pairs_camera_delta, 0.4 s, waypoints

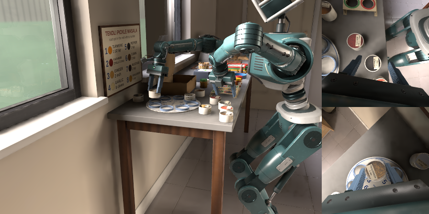R -33 -86 1394, -17 98 12, -65 -21 73, 57. L 311 -67 1351, 31 70 64, 82 15 -56, 76. Base. Camera 431, -3 -95 -30

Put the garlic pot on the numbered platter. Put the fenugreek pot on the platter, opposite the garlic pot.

R: position x=+0 y=+4 z=+1 rotation rx=+0.0 ry=+0.0 rz=+0.2 grip=-5 | L: position x=+0 y=+4 z=+1 rotation rx=+0.1 ry=+0.1 rz=+0.0 grip=-1 | base forward=+0 left=+0 turn_left=+0.0
